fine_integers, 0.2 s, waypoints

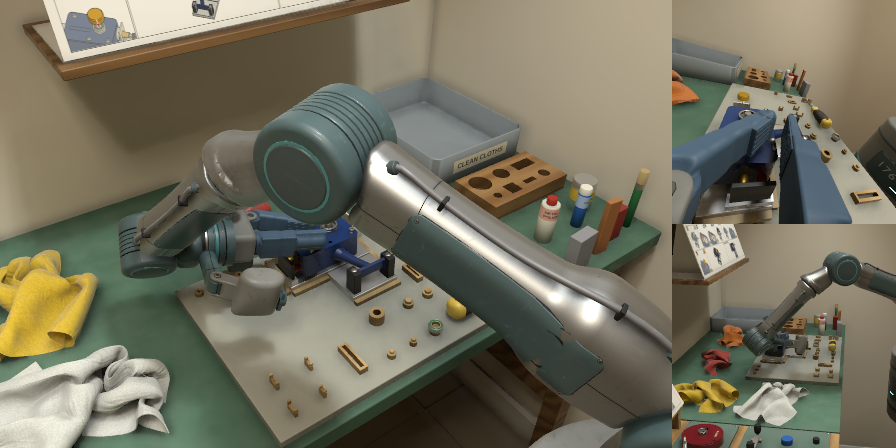R 586 -35 107, -36 -91 -20, -93 36 0, 12. Base. Camera 13 436 695, 59 -53 -60, -66 -75 0
58575,-3514,10683,10487,-15335,8529,1200,0,0,0

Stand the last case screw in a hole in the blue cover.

58565,-3493,11375,11421,-16157,7979,1500,-1,2,5
